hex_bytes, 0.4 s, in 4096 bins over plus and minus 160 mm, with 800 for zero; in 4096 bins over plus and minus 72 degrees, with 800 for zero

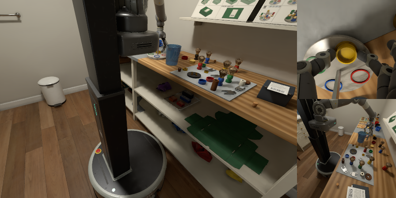R 111 330 1380, 0 100 0, 99 0 11, 45, tips 0 -35 175, 30 94 176, 0 33 178, -30 94 176. Base. Camera 1226, 2 55 84, 100 -3 0

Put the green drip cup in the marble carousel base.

8027FF6BE800800800A6F8007EB8008008E97858008258018008F077F800800800
